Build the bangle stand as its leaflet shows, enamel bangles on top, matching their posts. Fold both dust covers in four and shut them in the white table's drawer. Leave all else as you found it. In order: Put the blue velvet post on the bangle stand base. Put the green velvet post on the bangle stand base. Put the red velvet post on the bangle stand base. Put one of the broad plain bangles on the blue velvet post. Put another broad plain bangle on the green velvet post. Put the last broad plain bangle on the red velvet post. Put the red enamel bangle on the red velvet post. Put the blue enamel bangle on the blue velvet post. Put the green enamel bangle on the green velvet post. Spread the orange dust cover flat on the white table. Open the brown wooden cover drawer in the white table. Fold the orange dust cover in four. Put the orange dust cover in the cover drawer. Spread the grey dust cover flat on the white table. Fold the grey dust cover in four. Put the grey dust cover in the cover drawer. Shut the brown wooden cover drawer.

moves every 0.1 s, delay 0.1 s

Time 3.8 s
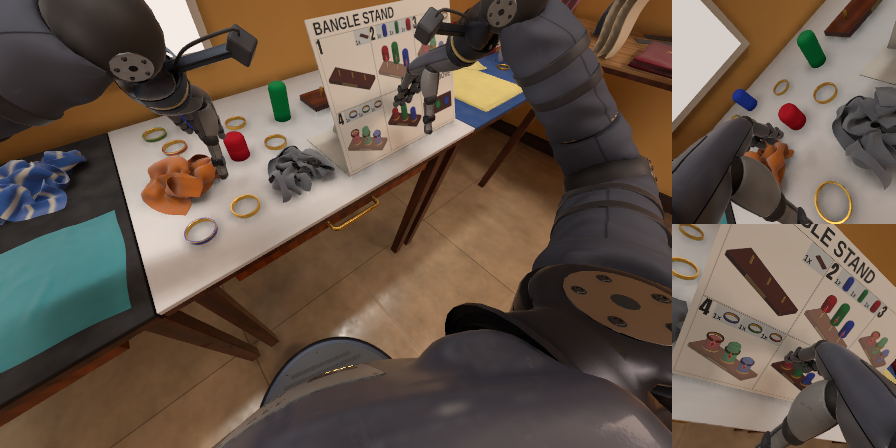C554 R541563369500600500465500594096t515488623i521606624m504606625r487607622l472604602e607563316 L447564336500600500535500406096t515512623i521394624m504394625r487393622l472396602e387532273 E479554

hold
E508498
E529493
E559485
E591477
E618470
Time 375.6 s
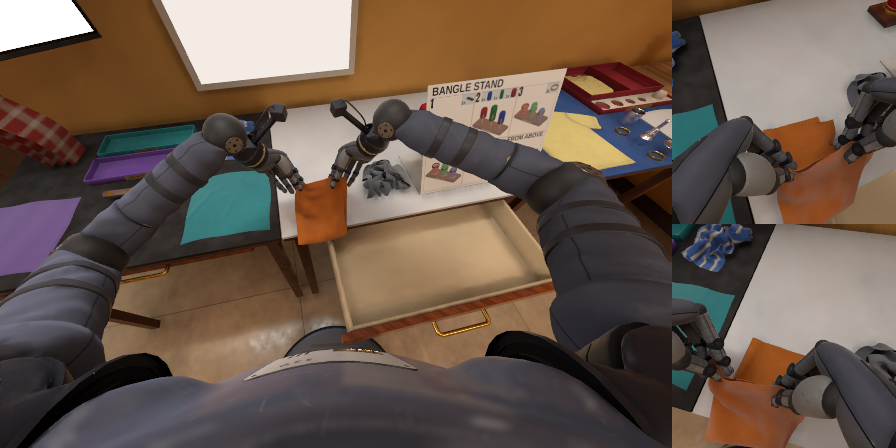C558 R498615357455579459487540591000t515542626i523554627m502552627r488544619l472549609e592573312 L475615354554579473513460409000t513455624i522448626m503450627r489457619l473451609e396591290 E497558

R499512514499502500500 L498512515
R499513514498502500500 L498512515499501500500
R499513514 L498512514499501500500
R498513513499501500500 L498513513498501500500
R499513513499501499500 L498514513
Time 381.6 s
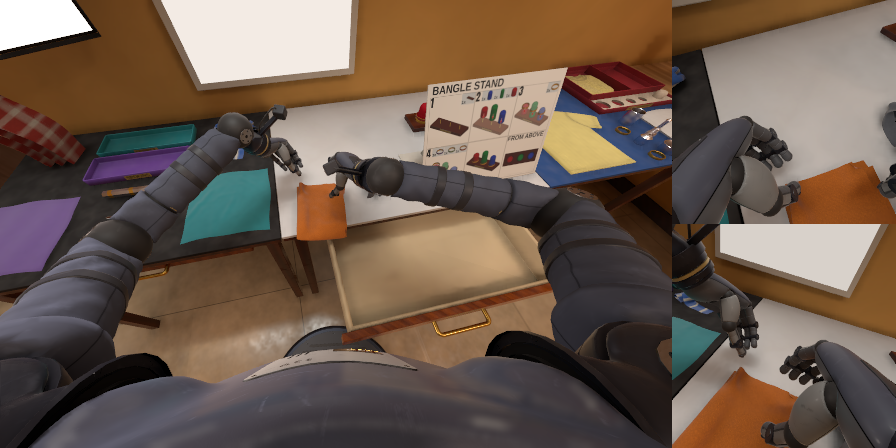C558 R496616354458589519489475596062t515508624i521585625m504585625r487586622l472588609e598583303 L471624378552584484510476403025t515473624i521433625m504433625r487433621l473430609e403591295 E497558

R498505470515501499500e502519487
R498506470515501499500e500521486
R497506471515500499500
R497507474515500499500
R498509476514501499500
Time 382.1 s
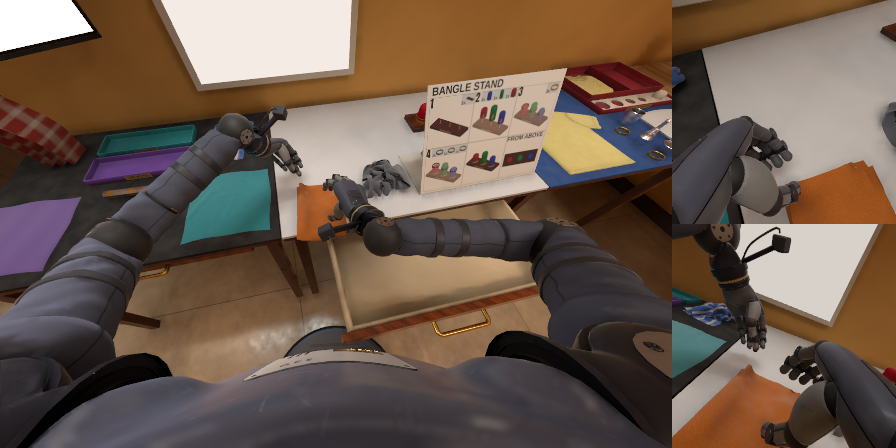C558 R495620339460580544489448585062t515508624i521585625m504585625r487586622l472588609e598595295 L471624378552584484510476403025t515473624i521433625m504433625r487433621l473430609e403591295 E497558

R498512478514502499500
R497516479514502499500e494521485
R497522481513501499500e493519486
R496527485511501500500e492519486
R496528489509501500500e491517487
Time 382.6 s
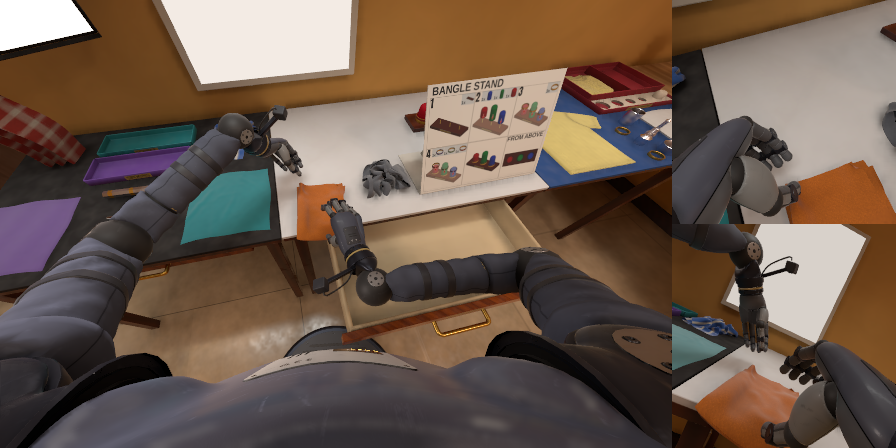C558 R494629329463568564491429570062t515508624i521585625m504585625r487586622l472588609e595607287 L471624378552584484510476403025t515473624i521433625m504433625r487433621l473430609e403591295 E497558

R497526492507501500500e491513490
R498519494505501500500
R498513496503501500500
R499507499
R500502500501500500500
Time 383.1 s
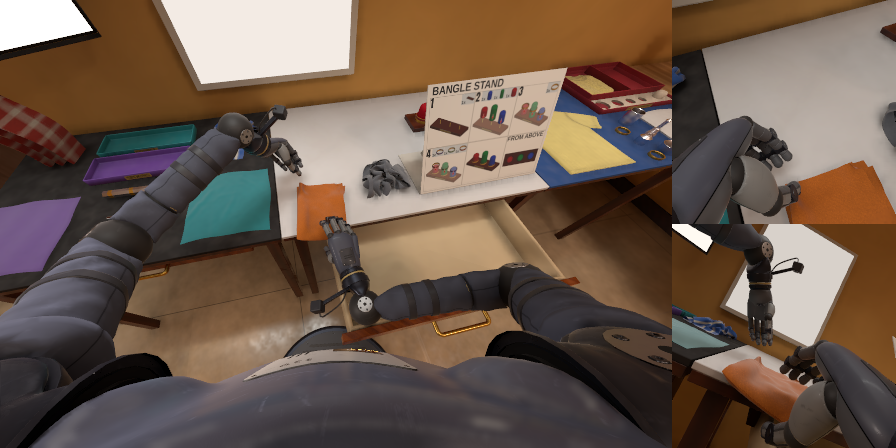C558 R492639326464562570492423564062t515508624i521585625m504585625r487586622l472588609e591612283 L471624378552584484510476403025t515473624i521433625m504433625r487433621l473430609e403591295 E497558

hold
hold
R498500503t500497500i500504500m500504500r500503500l501500500
R496502506499500499500t500494500i500506500m500506500r500506500l501503499
R495503509m500506500
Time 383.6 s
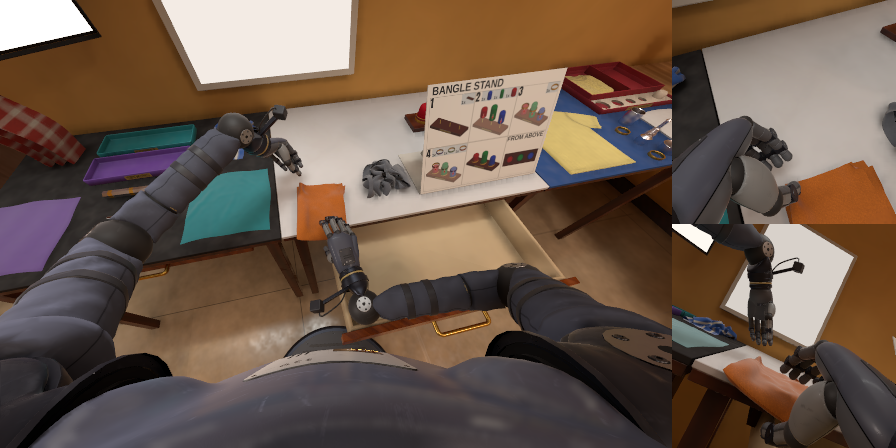C558 R492639328464562570491423563068t515506624i521589625m504589625r487589622l473589609e590612284 L471624378552584484510476403025t515473624i521433625m504433625r487433621l473430609e403591295 E497558

R494503512i500503500l500503499
R494503513
R495502513
R496502512
R498501511e497496507
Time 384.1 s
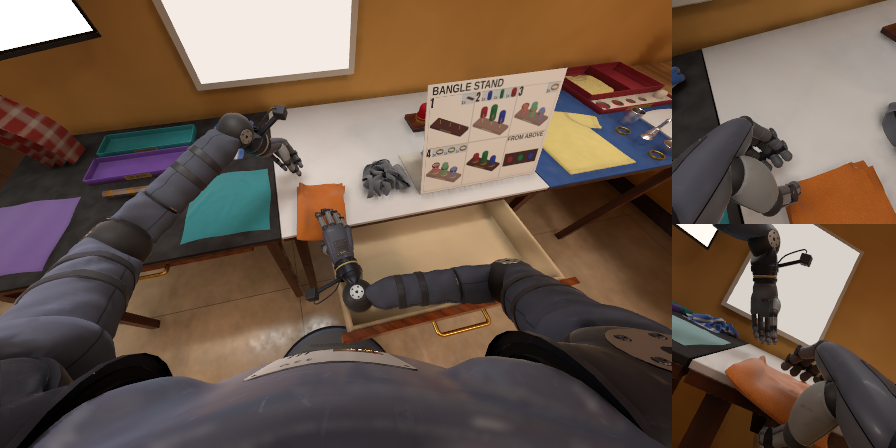C558 R489641335464562570491424564074t515502624i521592625m504592625r487592622l473592608e587612286 L471624378552584484510476403025t515473624i521433625m504433625r487433621l473430609e403591295 E497558

R499500508
R499500505
R500501503
R500500501
hold
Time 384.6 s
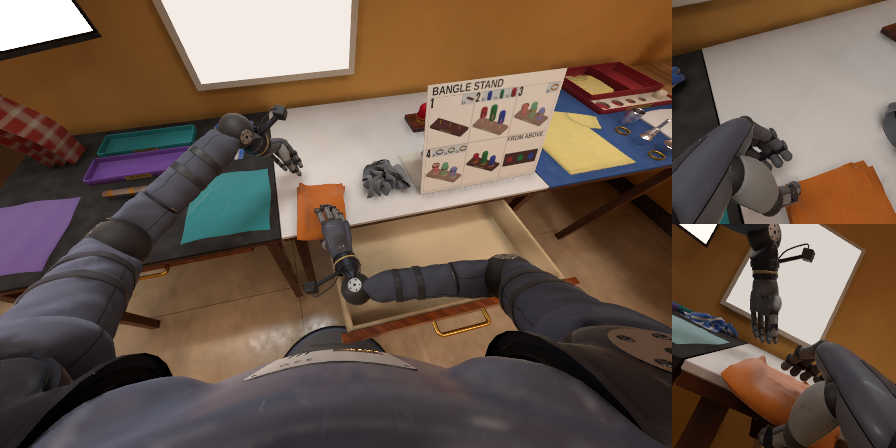C558 R488641337464562570491423564074t515502624i521592625m504592625r487592622l473592608e587611288 L471624378552584484510476403025t515473624i521433625m504433625r487433621l473430609e403591295 E497558

hold
R501498497t500509500i500492500m500491500r500492500l500488501
R501496494t500513500i500488500m500488500r500488500l500484501
R501496495t500513500i500489500m500488500r500488500l500486501
R501496497t500511500i500488500m500488500r500488500l500495500
R501496498t500502500i500498500m500499500r500494500l500501500
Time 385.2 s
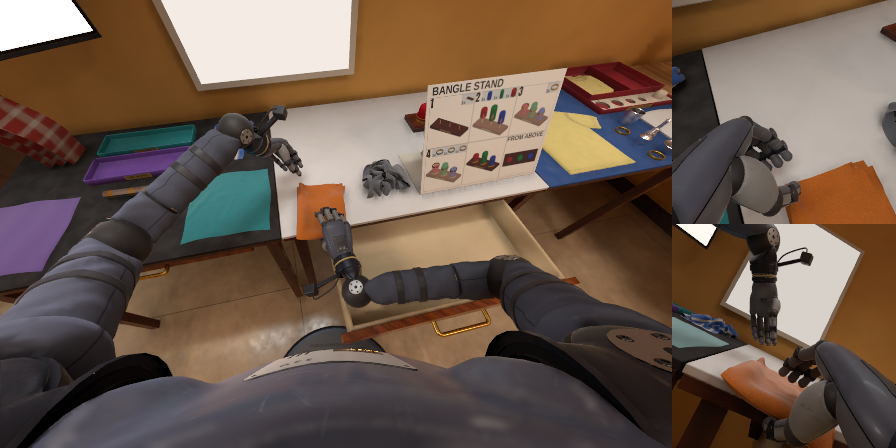C558 R489639335464562570491423564047t515516624i521578626m504578625r487578622l473576609e587611287 L471624378552584484510476403025t515473624i521433625m504433625r487433621l473430609e403591295 E497558

R501496498t501516497i500491498m500496499r500495500l500499500
R501496498t500503500i500496500m500496500r500497500
R501496498t500502500m500495500
R501497498t500503500i500499500m500499500r500496500l500496500
R500498498t500508499i500497499m500499500r500496500l500495500
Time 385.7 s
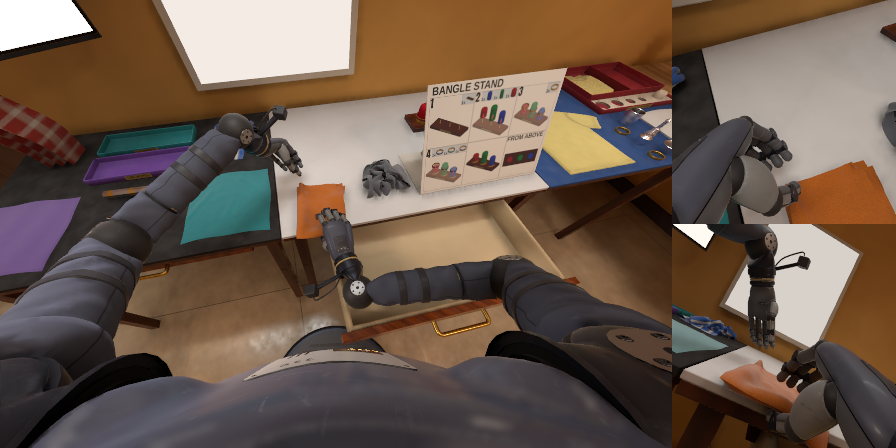C558 R489637334464562570491423564034t515523624i521572625m504573625r487572622l473574609e588611287 L471624378552584484510476403025t515473624i521433625m504433625r487433621l473430609e403591295 E497558

R500499498t500499500i500501500r500501500l500501500
R500499498t500495501i500501501l500502500
R501499498l500503500
R501499498
hold
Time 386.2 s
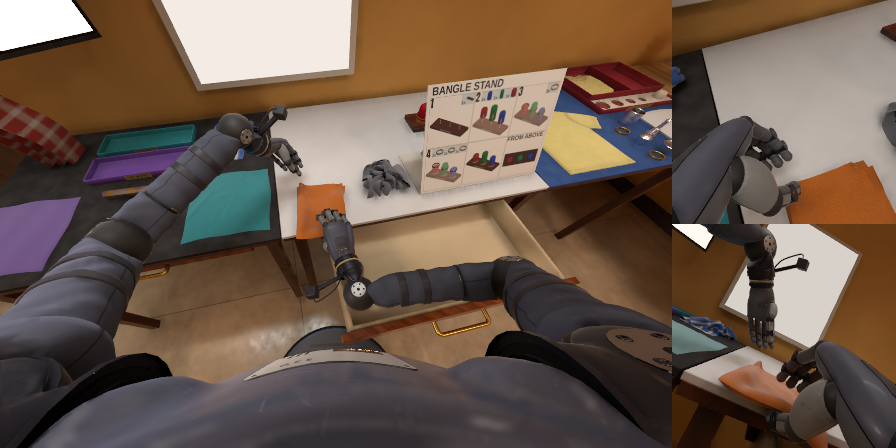C558 R490637333464562570491423564035t515522624i521572626m504572625r487573622l473574609e589611286 L471624378552584484510476403025t515473624i521433625m504433625r487433621l473430609e403591295 E497558

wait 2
R500500499t500506500i500494500m500495500r500495500l500496500
R500501498
R500501497i500494500m500495500r500495500l500495500
R501501498t500504500i500493500m500495500r500495500l500495500
R501501498t500504500i500494500m500495500r500495500l500495500
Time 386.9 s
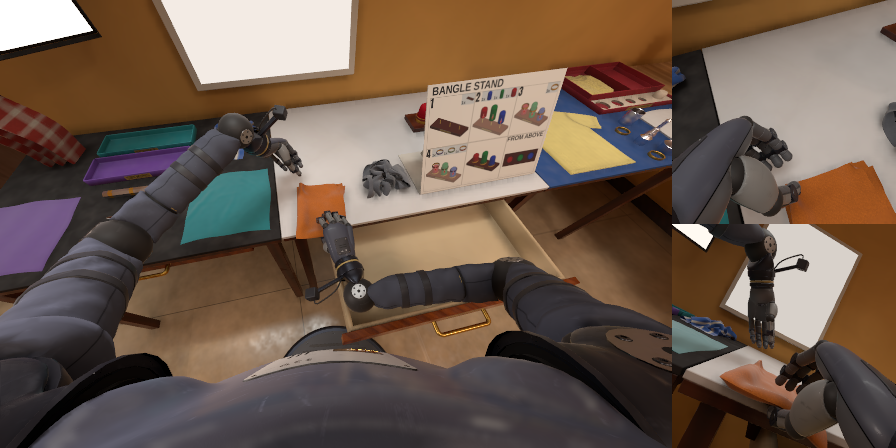C558 R490637332464562570491423564022t515528624i521564626m504566625r487567622l472569609e589611286 L471624378552584484510476403025t515473624i521433625m504433625r487433621l473430609e403591295 E497558

R500502498t500504500i500493499m500495500r500495500l500495500
R500502498t500504500i500493499m500495500r500495500l500494500
R500501498t500504500i500494500m500495500r500495500l500494500
Rt500504500i500496500m500495500r500495500l500494500
Rt499505500i500495500m500495500r500494500l500494500
